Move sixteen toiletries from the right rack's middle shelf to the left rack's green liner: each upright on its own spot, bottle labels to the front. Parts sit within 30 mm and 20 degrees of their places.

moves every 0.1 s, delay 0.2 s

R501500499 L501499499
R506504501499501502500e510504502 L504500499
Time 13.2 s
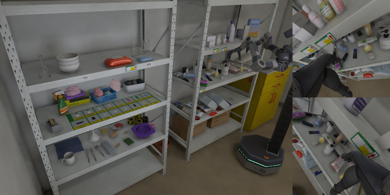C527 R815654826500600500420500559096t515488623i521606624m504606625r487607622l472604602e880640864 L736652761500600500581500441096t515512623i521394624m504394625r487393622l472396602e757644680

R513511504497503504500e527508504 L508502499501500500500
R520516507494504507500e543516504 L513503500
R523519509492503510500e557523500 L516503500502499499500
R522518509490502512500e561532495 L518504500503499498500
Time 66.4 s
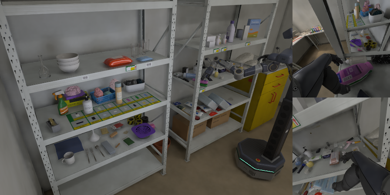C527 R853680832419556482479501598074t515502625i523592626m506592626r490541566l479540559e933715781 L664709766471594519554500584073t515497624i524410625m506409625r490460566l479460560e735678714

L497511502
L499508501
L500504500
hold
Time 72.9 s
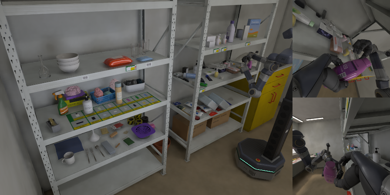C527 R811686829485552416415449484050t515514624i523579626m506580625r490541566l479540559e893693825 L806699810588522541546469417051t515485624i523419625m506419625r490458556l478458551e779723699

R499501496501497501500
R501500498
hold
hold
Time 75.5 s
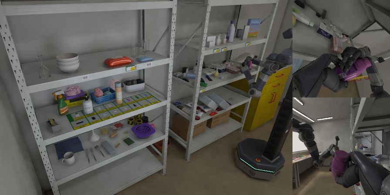C527 R808697813493553415420447473032t515523624i524570625m506570625r490541566l479540559e890700820 L806699809588522541546469417051t515485624i523419626m506419625r490458556l478458551e780723699

Rt502526492i499487497m500489495
Rt502524493r500500497l501500497
Rt502524493i499487497m500488496r500500497
Rl501501498
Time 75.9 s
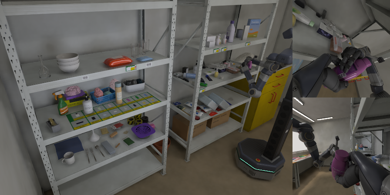C527 R808697813493553415420447473029t515525624i524569625m506569625r490541563l479540558e890700819 L806699810588522541546469417051t515485624i523419625m506419625r490458556l478458551e779723699

Rr500500497l500500498 Lt505460487r500499500
hold
Ri498488497r500501497l500500498 Lt502479496i499512499m500511498
Lt499500500i500501500m500501500r500501500
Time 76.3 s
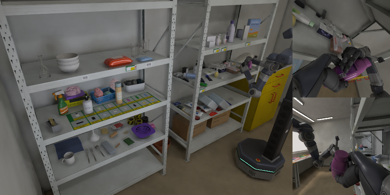C527 R808697813493553415420447473029t515525624i524569625m507569625r490540561l479540555e890700819 L806699809588522541546469417051t515485624i523419626m506419625r490458556l478458551e780723699

Lt500501500i500499500m500499500
Rr500501498l500501498 Lt500502500i500497500m500497500
Lt501503500i500496500m500496500
Lt501510500i500492500m500493500r500501502l500501501
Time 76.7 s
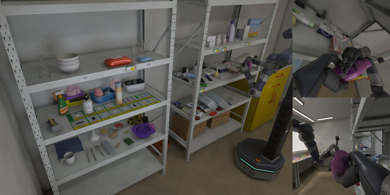C527 R808697813493553415420447473029t515525624i524569625m507569625r490541558l479540553e890701819 L806699810588522541546469417054t514487625i523418626m506418626r490458556l478458551e780723699

Rm499489496r499501499l500501499 Lt501513500i500488500m500488500r500502503l500501504
Lt500509500i500493500m500493500r500501506l500501503
Li500499500r500500504l501501505
Lm500501500r500500503l501501504
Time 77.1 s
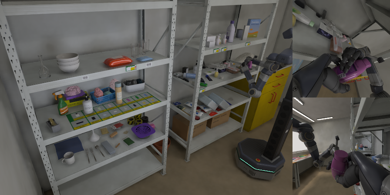C527 R808697813493553415420447473029t515525624i524569625m506569625r490542556l478542551e891701819 L806699809588522541546469417076t515498625i524406626m506407626r490460559l478460554e779723699

L498499497r500500502l501501504e494498499
L493498495t500499500r500500502l500500502
L487497492r500500502
L482495489r500500502
